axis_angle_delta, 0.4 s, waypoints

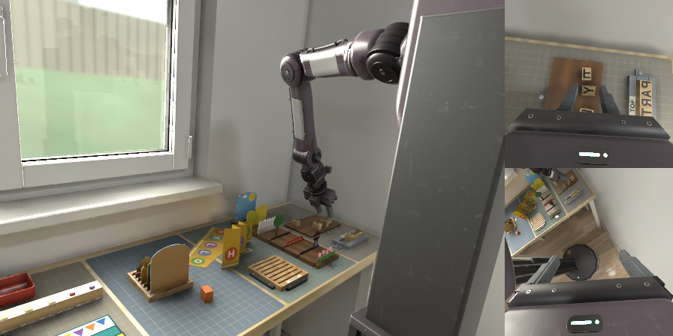R 373 -114 470, 0 54 -84, 93 -31 -19, 110. L 353 571 63, 56 8 -83, 15 -99 0, 39. Base. Camera -612 -185 486, 60 76 -23, 79 -60 9

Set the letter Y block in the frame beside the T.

right position: 0.0 0.0 0.0
left position: 0.1 0.0 -2.6; rotation: -0.41 0.78 0.47 0.1
base: 0.0 0.0 0.0
